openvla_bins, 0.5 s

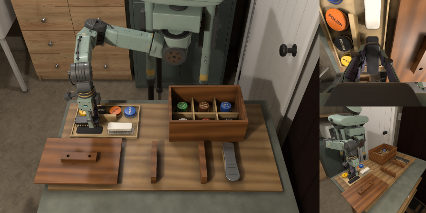R -268 52 1358, 1 69 72, -3 72 -69, 34. Base. Camera 1097, -1 -69 -72

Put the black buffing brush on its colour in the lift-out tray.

129 146 147 128 128 128 0 128 128 128
